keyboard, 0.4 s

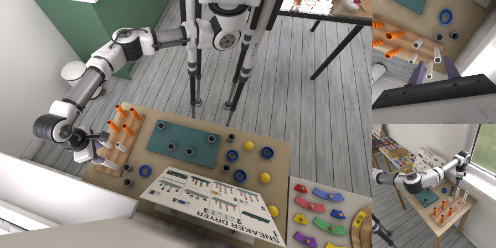R -356 600 178, 1 100 0, 36 0 -93, 47. Base. Camera 815, -5 90 43, 100 6 0

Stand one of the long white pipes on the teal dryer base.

> a16 f4 s3 e2
